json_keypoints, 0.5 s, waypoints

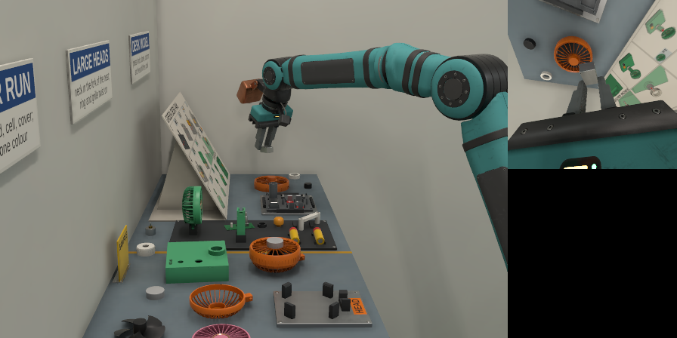R 911 -328 141, 35 -19 -92, 44 90 -1, 21. Base. Camera 77 1109 509, 50 -83 -26, -86 -52 1
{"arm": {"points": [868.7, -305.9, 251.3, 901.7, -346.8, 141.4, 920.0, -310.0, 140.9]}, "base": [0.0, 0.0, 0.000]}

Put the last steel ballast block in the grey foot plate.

{"arm": {"points": [836.7, -253.3, 208.2, 850.2, -298.4, 96.6, 876.2, -277.4, 96.3]}, "base": [-0.1, 0.1, 0.000]}
